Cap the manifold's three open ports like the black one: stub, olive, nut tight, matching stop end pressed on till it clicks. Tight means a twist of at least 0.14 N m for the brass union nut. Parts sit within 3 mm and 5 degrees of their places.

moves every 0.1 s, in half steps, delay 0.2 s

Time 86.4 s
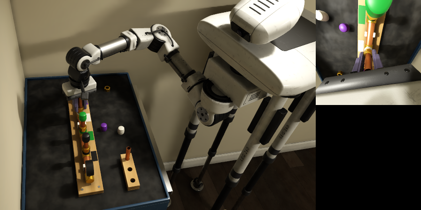C543 R457713454499600500405499469023e524661515

R501502498500596500515
R500502500500562500511
hold
hold
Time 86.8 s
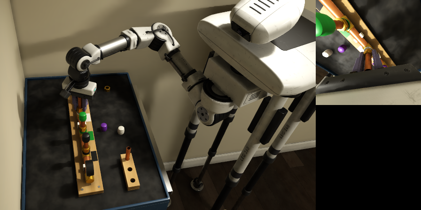C543 R457713454499600500406499533023e525658514

hold
hold
R500498500500492500500
R500498500500456500500
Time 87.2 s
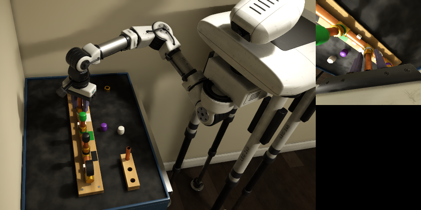C543 R457713454499600500406499535034e525658514

R500500500500416500500
R500500500500396500500
R500500500500392500500
R500500500500394500500e491534507
